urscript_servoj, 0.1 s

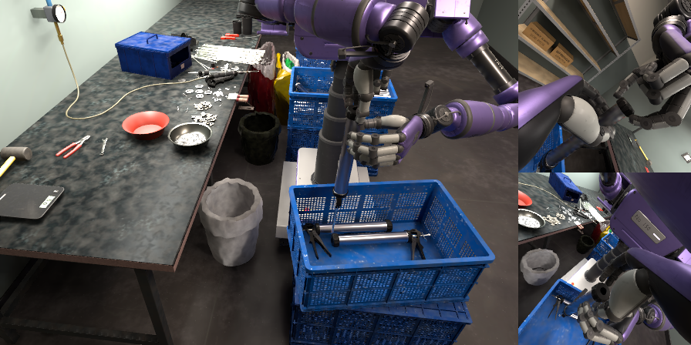R joints 112 4 -101 62 142 -114 -126, 664 -29 1099, -5 2 -100, -99 -14 4, 69, tips 26 34 218, 41 129 219, 11 130 219, -17 71 116, -37 68 104. L joints 42 45 -60 123 2 -16 141, 663 -23 1015, 0 -100 -3, -100 0 1, 44, tips 24 -46 217, 36 -116 220, 7 -116 219, -22 -116 213, -48 -115 191. Torso joints 405. Camera 1700 -213 1635, -78 -9 -62, -12 99 0
servoj([1.9565, 0.0675, -1.7680, 1.0736, 2.4780, -1.9871, -2.1940]) # right
rq_move(150) # right
set_thumb([0.026, 0.034, 0.218]) # right
set_index([0.041, 0.129, 0.219]) # right
set_middle([0.011, 0.130, 0.219]) # right
set_ring([-0.017, 0.071, 0.116]) # right
set_little([-0.037, 0.068, 0.104]) # right
servoj([0.7321, 0.7784, -1.0554, 2.1476, 0.0372, -0.2827, 2.4534]) # left
rq_move(188) # left
set_thumb([0.024, -0.046, 0.217]) # left
set_index([0.036, -0.116, 0.220]) # left
set_middle([0.007, -0.116, 0.219]) # left
set_ring([-0.022, -0.116, 0.213]) # left
set_little([-0.048, -0.115, 0.191]) # left
set_torso([0.405])

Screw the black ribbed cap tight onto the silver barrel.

servoj([1.9991, 0.0468, -1.8347, 1.0735, 2.5038, -1.9788, -2.2493]) # right
rq_move(151) # right
servoj([0.7363, 0.7803, -1.0581, 2.1515, 0.0425, -0.2908, 2.4555]) # left
rq_move(211) # left
set_thumb([0.029, -0.075, 0.209]) # left
set_index([0.036, -0.100, 0.215]) # left
set_middle([0.008, -0.110, 0.217]) # left
set_ring([-0.021, -0.112, 0.212]) # left
